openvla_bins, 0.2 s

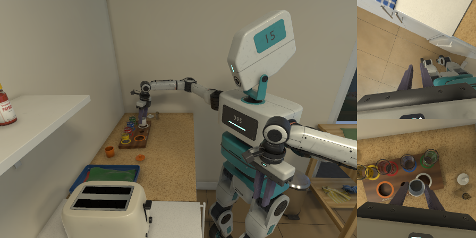R -258 8 1415, -17 85 50, 34 -43 84, 54. L 271 260 648, 3 89 45, -49 -38 79, 24. Base. Camera 729, -3 -89 -45

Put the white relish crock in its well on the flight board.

125 124 149 127 133 130 99 128 128 128 128 128 128 48 128 128 128
